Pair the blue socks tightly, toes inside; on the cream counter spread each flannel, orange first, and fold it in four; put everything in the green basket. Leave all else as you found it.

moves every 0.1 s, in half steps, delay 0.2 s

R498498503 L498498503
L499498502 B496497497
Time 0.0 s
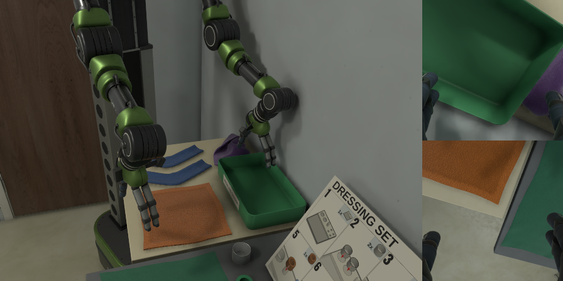C531 R457652419500600500565500424126t500425646i512574647m488574647e429567477 L541663504500600500435500576126t500575645i512426647m488426647e510576560

B484491488
R497496505 B470484478
B458478470
B454475467
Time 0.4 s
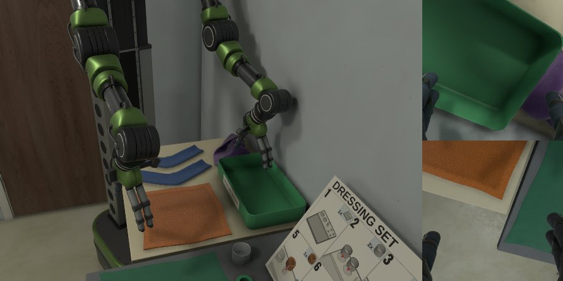C531 R448653420499600501562501422126t500425646i512574647m488574647e419567480 L534664502499600500438499578126t500575645i512426647m488426647e502577560

B455475467
B465480474
B479488484
hold
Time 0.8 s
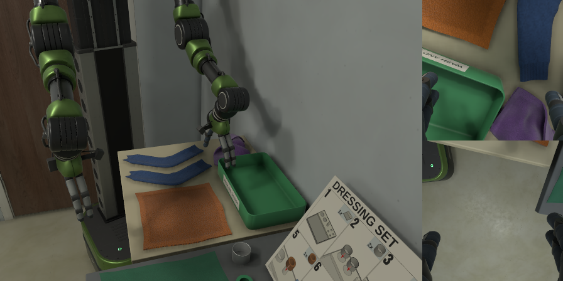C531 R409652428501600500555499416126t500425646i512574647m488574647e390567488 L503662502501600500445501584126t500575645i512426647m488426647e481577560

hold
hold
hold
hold
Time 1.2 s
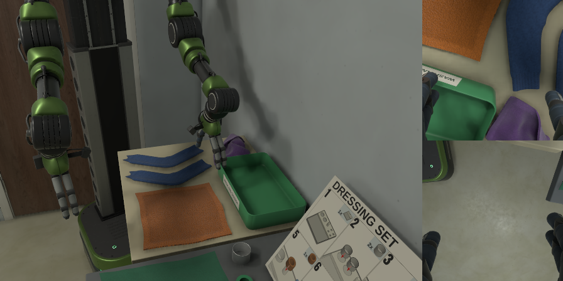C531 R410652427499600500554501416126t500425646i512574647m488574647e389566488 L504664500499600500446499584126t500575645i512426647m488426647e480576559

hold
hold
hold
hold
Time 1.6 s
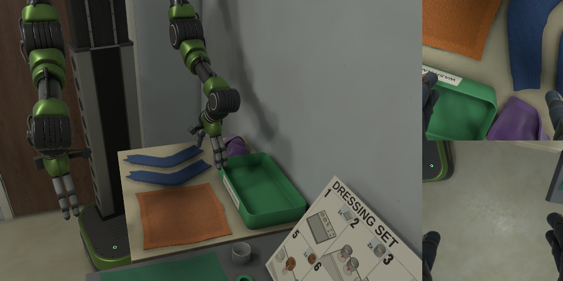C531 R407652428500600500554500416126t500425646i512574647m488574647e387567489 L502663501500600500446500584126t500575645i512426647m488426647e479577561

hold
hold
hold
R514504512474518506500t500503500i500497500m500497500 L498496503491482492500t500497500i500504500m500504500
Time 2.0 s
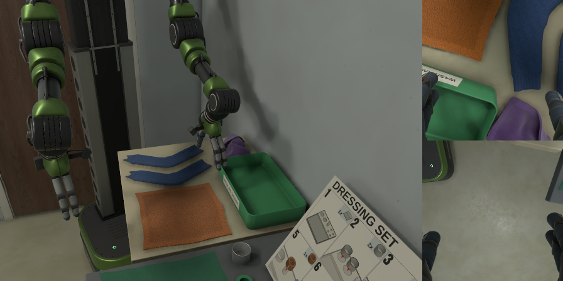C531 R409652427500600500554500416126t500425646i512574647m488574647e388566489 L503663500500600500446500584126t500575645i512426647m488426647e479576560

R533512520449538511500t500512500i500489500m500489500 L499496502482462483500t500488500i500512500m500512500
R547514537432556511500i500488500m500488500 L501496506477444480500t500488500i500512500m500512500
R551508549426566505500t500511499i500489499m500489499 L502492511476436479500t500489500i500511500m500511500
R548500564430574496500t500510499i500490499m500490499 L501488516477432484500t500489500i500511500m500511500
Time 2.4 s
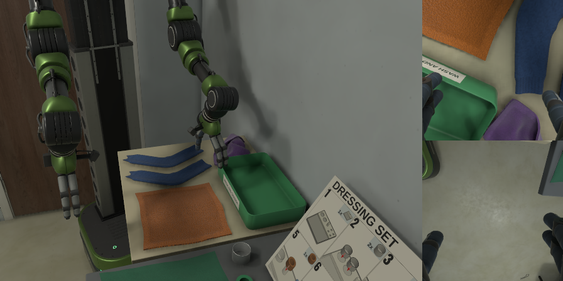C531 R413654429493597478539483410113t500434646i512564647m488564647e387577502 L503663500508599493432510573113t500566646i512436647m488436647e476581567

R546494578436580488500t500511500i500489500m500489500 L498484521477430487500t500489500i500511500m500511500
R541488593446584476500t500512500i500488500m500488500 L492478526480428494500t500489500i500511500m500511500
R536486607458588466500t500513500i500487500m500487500 L490476532484426499500t500489500i500511500m500511500
R532484616470588458500t500512500i500488500m500488500 L487474537488428504500t500489500i500511500m500511500
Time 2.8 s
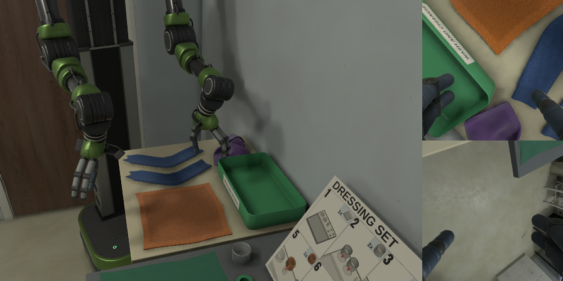C531 R421653441479583448496446416088t500447646i512552647m488552647e382589525 L503660503521597487411524537088t500553646i512448647m488448647e470588581

R531486621481588453500t500512500i500488500m500488500 L487476540490428508500t500489500i500511500m500511500
R533488622493586449500t500512500i500488500m500488500 L489476541492432512500t500489500i500512500m500512500
R534492620503586449500t500512500i500488500m500488500 L491478542494432515500t500489500i500512500m500512500
R534492617513584449500t500512500i500488500m500488500 L490480539498436518500t500488500i500512500m500512500
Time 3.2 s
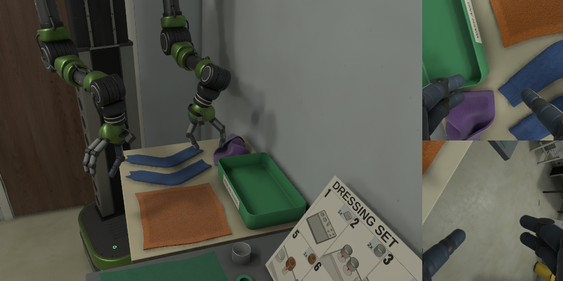C531 R427651461473582449442444441059t500461646i512538647m488538647e372593542 L501656509523597490403522494063t500541646i512461647m488461647e466592592

R535494616519582450500t500504500i500497500m500497500 L491482538499436519500t500488500i500512500m500512500
R534496613527578450500t500501500i500499500m500499500 L492482536501438520500t500487500i500513500m500513500
R535498609533576452500t500503500i500498500m500498500 L492482536501440520500t500495499i500504499m500504499
R534498606539576454500t500512497i500490498m500490498 L494482534501442523500t500497500i500502500m500502500
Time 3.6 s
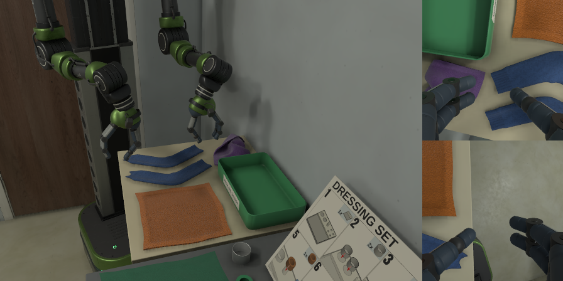C531 R433650482479593470407472475043t500470646i512530647m488530647e363594551 L500653516514599496410511457035t500527646i512475647m488475647e463593600

R535498601541572458500t500504500i500495500m500495500 L493482532501442523500t500495499i500503499m500503499
R527498577531554468500t500507498i500494499m500494499 L495486525502458518500t500487496i500510497m500510497
R514498543t500497501i500501501m500501501 L497492515500476510500t500499500i500501500m500501500
R504498515507510493500 Lt500494498i500505499m500505499
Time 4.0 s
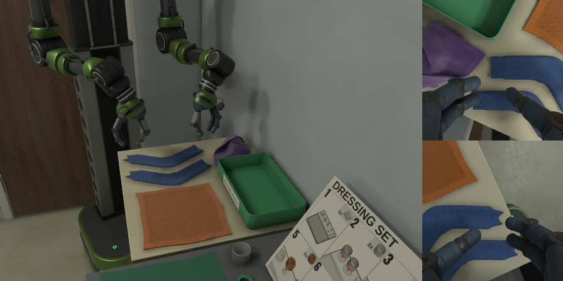C531 R440650499497600497401497513030t500477645i512524646m488524646e356594557 L498650522502600500429501430023t500519645i512480646m488480646e460594605

Lt500504502i500498502m500498502
Lt500498500i500501500m500501500
Ri500501500m500501500 Lt500503502i500499501m500499501
hold
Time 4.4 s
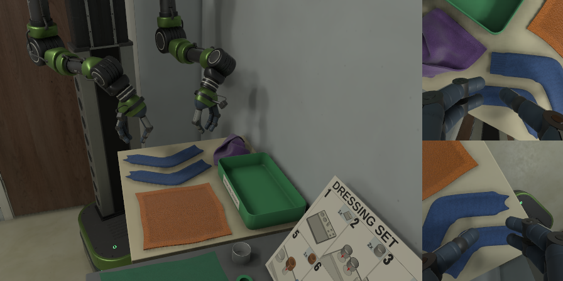C531 R441650501500600500402500518032t500475645i512524647m488524647e355594557 L498650522500600500431500427019t500518645i512482646m488482646e460594605

L498498503t500503501
R495498504 L497498505
hold
hold
hold
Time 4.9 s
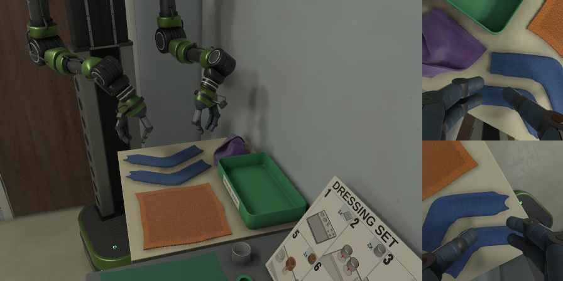C531 R440650501500600500402500518033t500475645i512525647m488525647e355594558 L498650522500600500431500428022t500520646i512481647m488481647e460594606

R499500502
R499508502e501508498 L499506502e502508497
R499522502e501522498 L499520502e502522497
R499540502e501538498 L499540502e501538498
R499556502e501548498 L499556502e501548498
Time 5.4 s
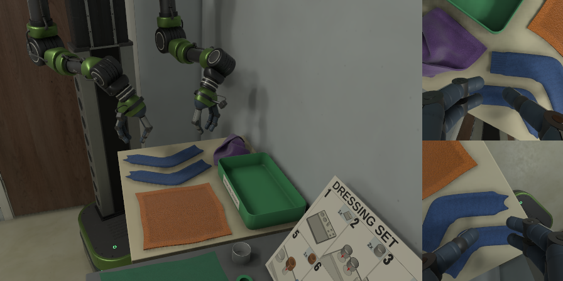C531 R440650501500600500402500518033t500475645i512525647m488525647e355595558 L498650522500600500431500428022t500520646i512481647m488481647e460595605

R499560502e501552498 L499562502e501552498
R499556502e500552500 L499556502e501552498
R499550502e500552500 L499548502e501552498
R499538502e500552500 L499536502e501552498
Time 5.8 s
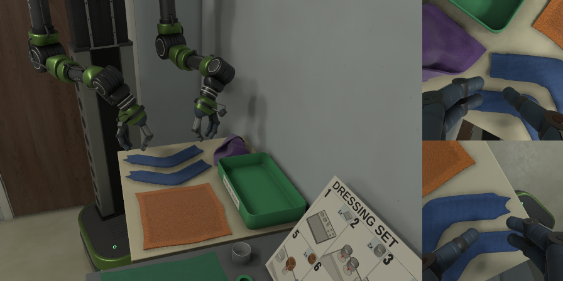C531 R440660501500600500402500518033t500475645i512525647m488525647e355603558 L498660522500600500431500428022t500520646i512481647m488481647e460604605

hold
hold
hold
hold
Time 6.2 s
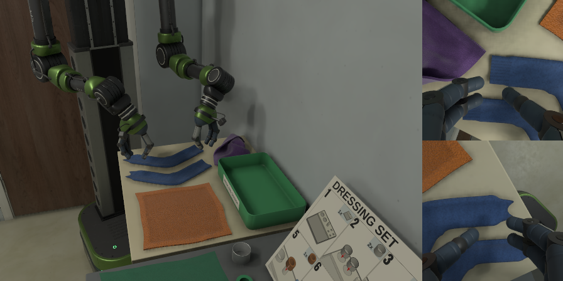C531 R440666501500600500402500518033t500475645i512525647m488525647e355610558 L498666522500600500431500428022t500520646i512481647m488481647e460610606

hold
R499506502 L498506499
R500532500 L498530499
R498560499 L499560497
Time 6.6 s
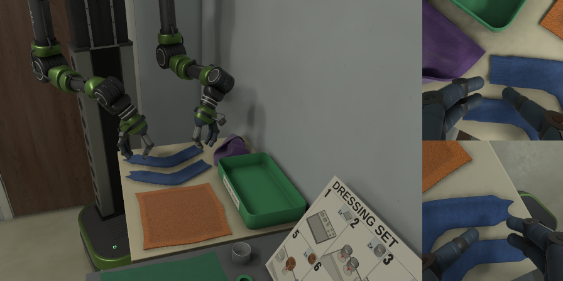C531 R440666501500600500402500518033t500475645i512525647m488525647e355610558 L498666522500600500431500428022t500520646i512481647m488481647e460610605

R499582497 L499580497
R499586497500502500500 L501586496500502500500
R501572498 L499572497
R500554500 L500554500
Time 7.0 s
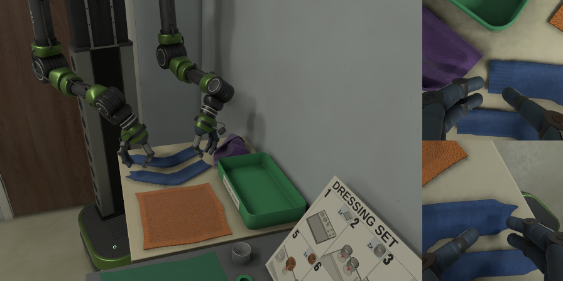C531 R440678501500600500402500518033t500474645i512525647m488525647e356610557 L498678522500600500431500428022t500520646i512481647m488481647e461610604

R499530502 L499530502
hold
hold
Rt500499501
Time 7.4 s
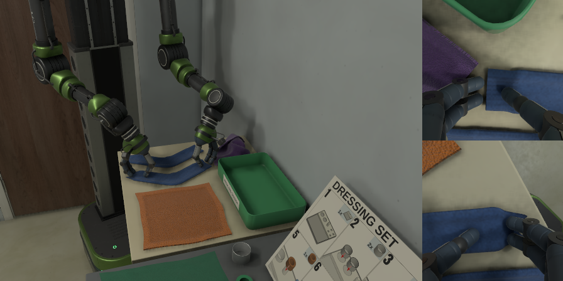C531 R441684501500600500402500519033t500475645i512525646m488525646e357610556 L498684521500600499430500428021t500519645i512481647m488481647e462610603

hold
L499508504
Rt500503501i500497501m500497501 Lt500497501i500504500m500504500
R499508502t500504500i500496500m500496500 L498508503t500496501i500505500m500505500
R502508501t500505500i500495500 Li500505500m500505500
R503510502t500505500i500495500m500495500 L496508502t500502500i500505500m500505500
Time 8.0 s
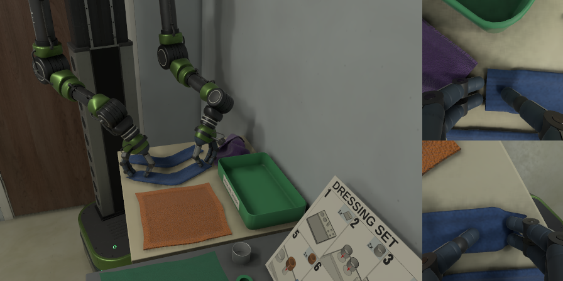C531 R441684500501600500402501519031t500475646i512524647m488524646e357610556 L498684521500600499430499428019t500518645i512483647m488483647e462610603

R503508502t500505500i500496500 L497508501i500505500m500505500
R503508502t500505500i500496500m500496500 L497508501i500505500m500505500
R503508502t500504500i500496500m500496500 L496508499i500505500m500505500
R504508501t500504500i500496500m500496500 Li500505500m500505500
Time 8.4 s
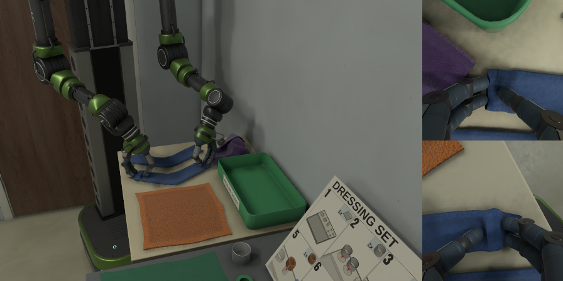C531 R442684500501600500402501519021t500481645i512519646m488519646e358610555 L498684521500600499431499428011t500516644i512488647m488488647e462610602

R504508501t500504501i500496501 L494506498i500505500m500505500
R504508501i500496501m500497501 L494506498i500505500m500505500
R504508501t500503501i500496501m500497501 L494506498i500505500m500505500
Rt500504500i500495500m500496500 L494506498i500505500m500505500
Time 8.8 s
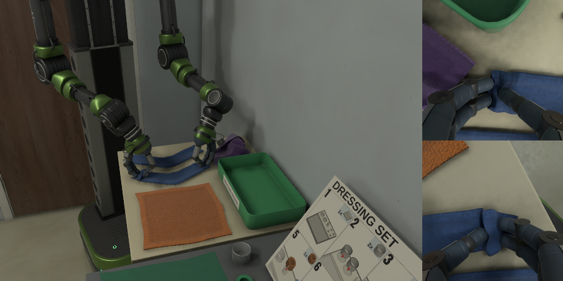C531 R443684500500600500402500519011t500487645i512514646m488515646e359610554 L498684520500600500431500428006t500516644i512494647m488494647e462610602

R502508501t500504500i500495500m500496500 Lt500502501i500501500m500501500
R503508499t500504500i500495500m500496500 L494506498t500493498i500506497m500506497
R504508501t500503501i500496501m500496501 Lt500484494i500512493m500512493
Rt500503501i500496501m500496501 L496506499t500479490i500517490m500516490
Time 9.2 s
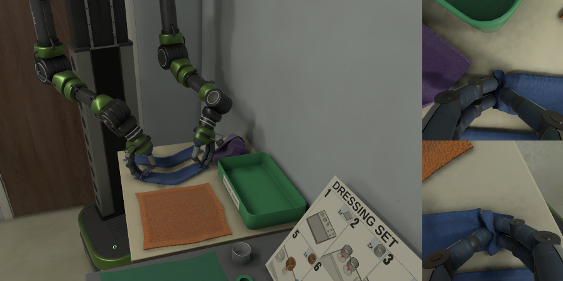C531 R444684500500600500402500519001t500491645i512508646m488511646e359610554 L497684520500600500430500428001t500516644i512498646m488498646e462610602

Rt500504500i500499500m500496500 Li500515492m500515492
Rt500503500i500500499m500494500
Rt500500499m500494499
Rt500505498i500493498m500495498
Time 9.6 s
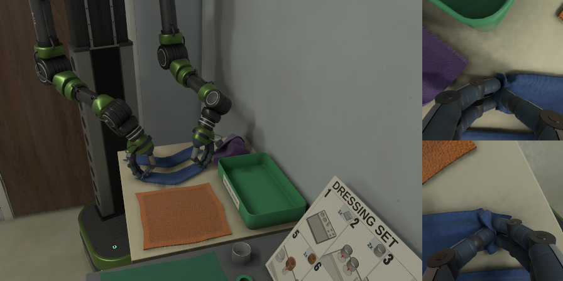C531 R445684500500600500402500518000t500494646i512509647m488508647e360610553 L497685519500600500430500428000t500511642i512500645m488501645e462610602

Rt500514493i500486495m500489495 Lt500483492
Rt500522487i500480491m500483491
Rt500524486i500480490m500481490
hold
R499492502m500482491 L498488503
R502470501 L496464499
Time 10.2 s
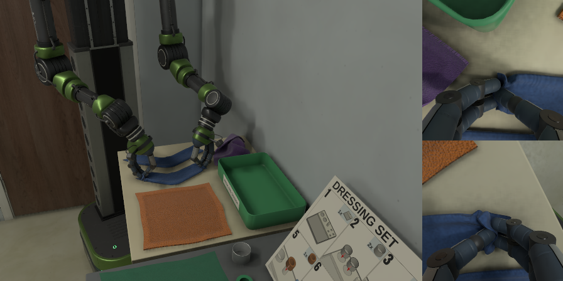C531 R445684500500600500402500518000t500495645i512507646m488507646e360610553 L497685519500600500430500428000t500511642i512501645m488501645e462610602

R504446501 L495442497
R506428502 L493428495
R503440502 L491440499
R502464501
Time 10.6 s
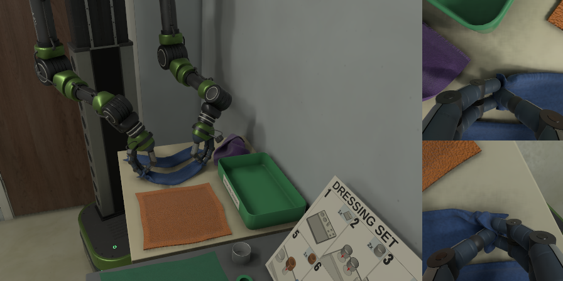C531 R446677500500600500402500518000t500495645i512507647m488506646e359610554 L496677519500600500430500428000t500511642i512501645m488501645e461610603

L497486501
hold
hold
hold
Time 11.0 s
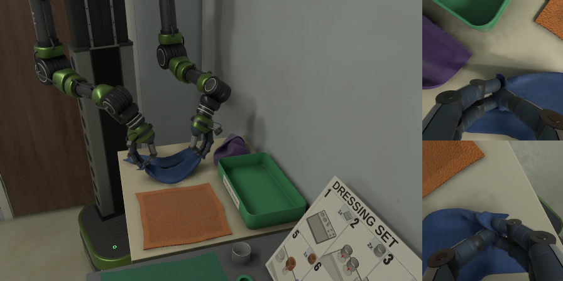C531 R446673500500600500402500518000t500495645i512507647m488506646e359610554 L495673519500600500430500428000t500511642i512501645m488501645e461610603

hold
hold
hold
R491500535 L491500535
R482500565 L483500571
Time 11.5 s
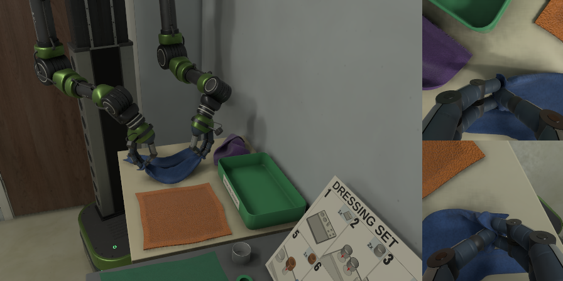C531 R446673500500600500402500518000t500495645i512507647m488506646e359610554 L496673519500600500430500428000t500511642i512501645m488501645e461610603

R474498591 L477500601
R472498597 L476498607
R473502593500502500500 L475502601
R477508584500502500500 L478508589
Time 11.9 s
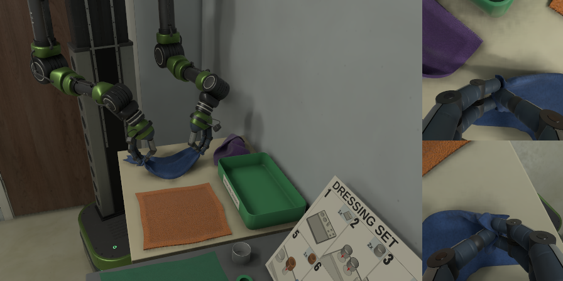C531 R443673510500600500402500518000t500495645i512507647m488506646e351609558 L493673530500600500430500428000t500511642i512501645m488501645e453610614

R483520561 L485520568
R489532541 L491532545
R494544523 L496544524
R498548511 L498550511
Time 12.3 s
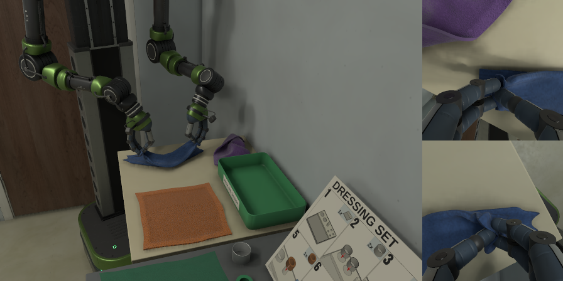C531 R439675524500600500402500519000t500495645i512507647m488506646e343608559 L490675545500600500430500428000t500511642i512501645m488501645e446609623

R498536503 L498538503
R499520502
L499504502500502500500
L499500502
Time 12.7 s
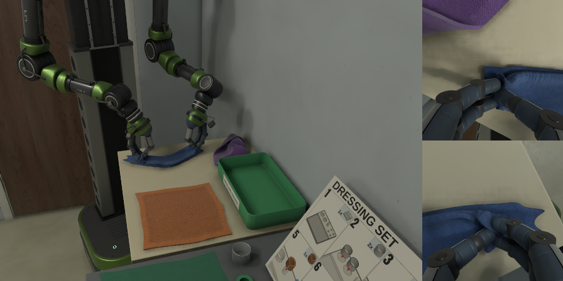C531 R439682525500600500402500519000t500495645i512507647m488506646e343608558 L489682546500600500430500428000t500511642i512501645m488501645e446609622

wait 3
R500498500
L500500500
R501500498
R500500500
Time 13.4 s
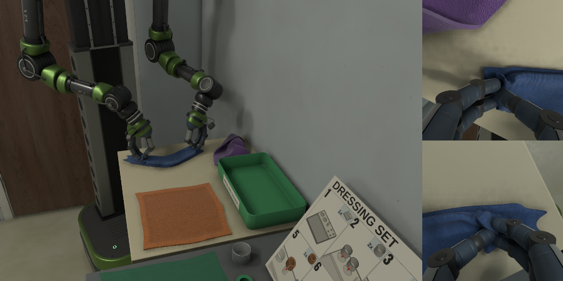C531 R439682525500600500402500519000t500495645i512507647m488506646e343608558 L489682546500600500430500429000t500511642i512501645m488501645e446609622

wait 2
Rt500519489i500484492m500486493 Lt500486494i500511494m500510494
Rt500501497i500500498m500501498 Lt500498499i500495499m500495499
Rt500480500i500519500m500519500 Lt500513502i500484501m500484501
Rt500475501i500520500m500520500 Lt500518503i500478502m500478502
Rt500471501i500525500m500525501 Lt500519503i500477502m500476502
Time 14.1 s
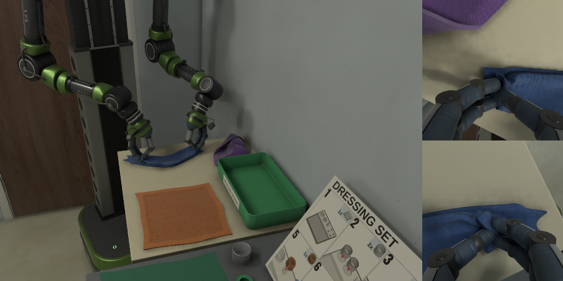C531 R439682525500600500402500519000t500494644i512507646m488507646e343608558 L489682546500600500430500429000t500510642i512498645m488498644e446609622

Rt500484501i500515501m500515501 Lt500510501i500483501m500482501
Rt500494500i500508500m500508500 Lm500490500
Rm500502500 Lm500496500
hold
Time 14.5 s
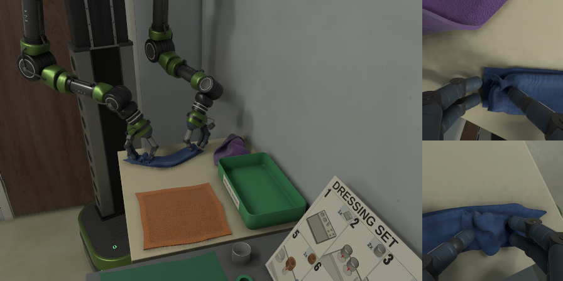C531 R439682525500600500402500519048t500466645i512531647m488531647e343608558 L489682546500600500430500429038t500529645i512475647m488474646e446609622

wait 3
L500498500
R497498501 L501496503
R492494502 L505488506
R485490504 L510478514
R481488506 L516458518
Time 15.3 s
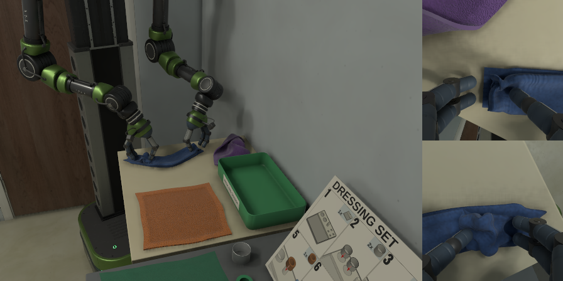C531 R439682525500600500402500519048t500467645i512532646m488532646e343608559 L490682546500600500430500429040t500529645i512472647m488472646e446609622

R481490506 L520434524
R485492504 L519432522
L511454515
hold
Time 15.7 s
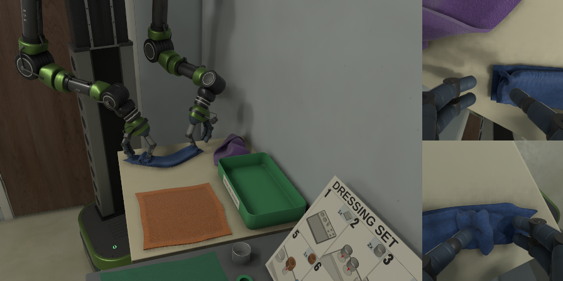C531 R436680526500600500402500519048t500467645i512532646m488532646e340607560 L493674549500600500430500429040t500529645i512472647m488472646e444609622

hold
hold
hold
L534474514501502491500
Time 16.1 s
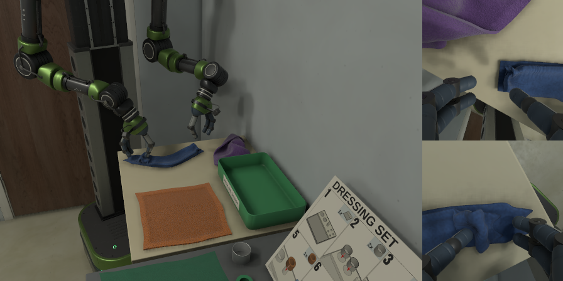C531 R436680526500600500402500519048t500467645i512532646m488532646e340607560 L494670551500600500430500429040t500529645i512472647m488472646e444609622

L570448526501502481500
R499500502 L599426536502504472500
R499502502 L605424538501504470500
R499506502 L605422538503504471500
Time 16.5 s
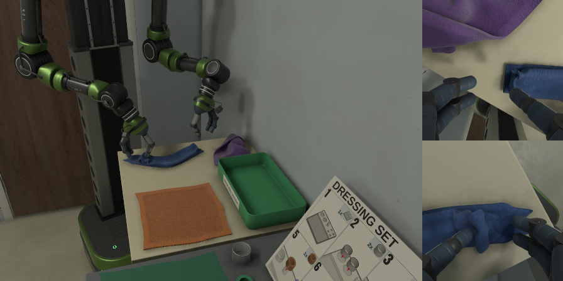C531 R436680526500600500402500519048t500467645i512532646m488532646e340607560 L501665553506600500429505429040t500529645i512472646m488472646e444609620

R499510502 L603424537502504472500
R500518500 L591432533502504475500
R498524499 L576442527502504479500
R497520501 L548464518502502487500
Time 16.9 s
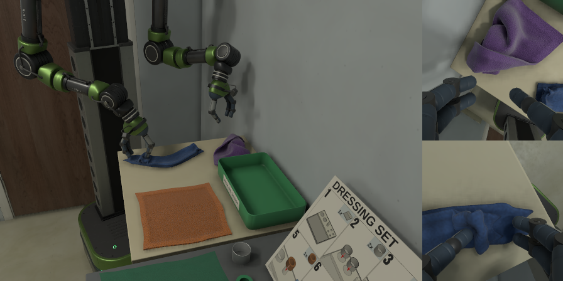C531 R436681526500600500402500519048t500467645i512532646m488532646e340607560 L520652559523597501429517431040t500529645i512472646m488472646e448610616

L523482509501500491500
hold
hold
R497504501 L497498501500500500500
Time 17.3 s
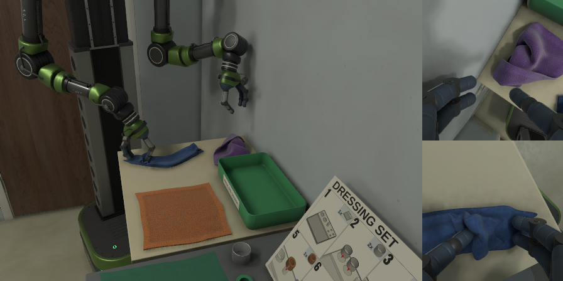C531 R436684526500600500402500519048t500467645i512532646m488532646e340607560 L528646562531595501430523432040t500529645i512472646m488472646e450610614

Rt500500501
hold
hold
R497508501t500499501
R497510501
